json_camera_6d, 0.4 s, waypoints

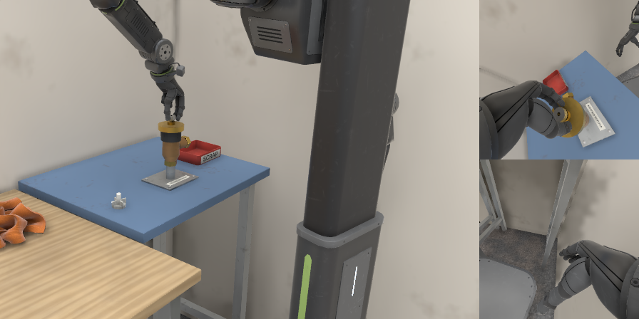R 244 263 1576, -26 96 2, -58 -18 80, 81, tips 13 -10 103, 18 89 104, 3 90 105, -11 90 102, -24 88 86. L -189 -121 1449, -13 98 16, -41 9 -91, 29, tips 13 -19 104, 20 -60 106, 5 -60 105, -9 -34 55, -18 -32 50. Base. Camera 1402, 6 -94 -34
{"right": {"position": [0.244, 0.263, 1.576], "rotation": [-0.772, -0.196, -0.605, -0.578, -0.179, 0.796], "gripper": 0.081, "thumb": [0.013, -0.010, 0.103], "index": [0.018, 0.089, 0.104], "middle": [0.003, 0.090, 0.105], "ring": [-0.011, 0.090, 0.102], "little": [-0.024, 0.088, 0.086]}, "left": {"position": [-0.189, -0.121, 1.449], "rotation": [0.904, 0.184, -0.386, -0.407, 0.091, -0.909], "gripper": 0.029, "thumb": [0.013, -0.019, 0.104], "index": [0.020, -0.060, 0.106], "middle": [0.005, -0.060, 0.105], "ring": [-0.009, -0.034, 0.055], "little": [-0.018, -0.032, 0.050]}, "base": [0.000, 0.000, 0.000]}

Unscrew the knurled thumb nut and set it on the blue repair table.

{"right": {"position": [0.244, 0.263, 1.576], "rotation": [-0.771, -0.197, -0.605, -0.578, -0.181, 0.796], "gripper": 0.081, "thumb": [0.013, -0.010, 0.103], "index": [0.018, 0.089, 0.104], "middle": [0.003, 0.090, 0.105], "ring": [-0.011, 0.090, 0.102], "little": [-0.024, 0.088, 0.086]}, "left": {"position": [-0.192, -0.124, 1.451], "rotation": [0.180, 0.347, -0.920, -0.956, -0.159, -0.247], "gripper": 0.029, "thumb": [0.013, -0.019, 0.104], "index": [0.020, -0.060, 0.106], "middle": [0.005, -0.060, 0.105], "ring": [-0.009, -0.033, 0.056], "little": [-0.018, -0.032, 0.050]}, "base": [0.000, 0.000, 0.000]}
